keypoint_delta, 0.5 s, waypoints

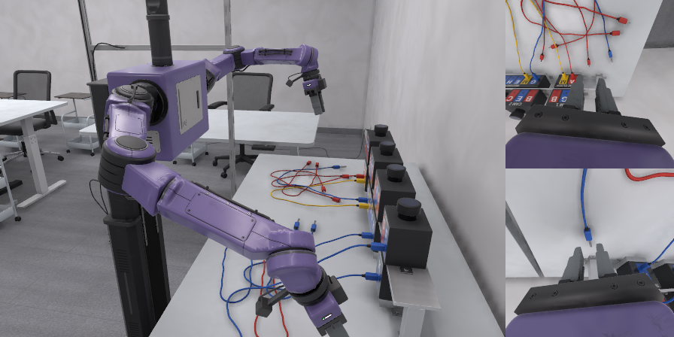R 148 532 527, 45 89 11, -23 -1 97, 26. L 254 333 1444, 26 96 -13, 44 0 90, 26. Base. Camera 1446, -1 37 93, 100 1 0

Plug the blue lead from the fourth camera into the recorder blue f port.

R499546502501498498502499498 L500500500 B500500500
